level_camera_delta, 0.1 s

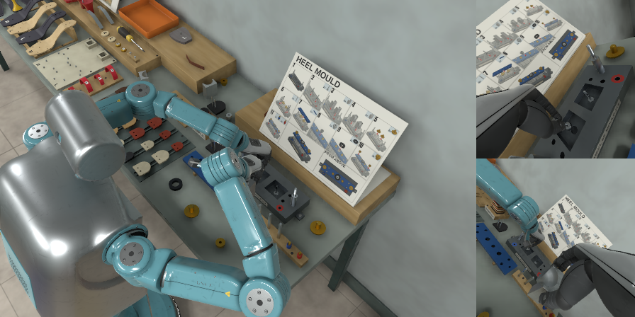R 15 906 643, 0 100 0, 63 1 78, 44, tips 15 15 124, 23 74 126, 6 74 125. L 64 1103 860, 3 100 1, -93 3 -36, 0, tips 15 -39 124, 16 -56 125, 6 -44 69. Base. Camera 1176, 0 78 63, 100 1 0

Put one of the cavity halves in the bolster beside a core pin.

R500499500500500500485t502528494i499485497m500489497 L499511500500500500500t500496499i500503499m500500500 B500500500
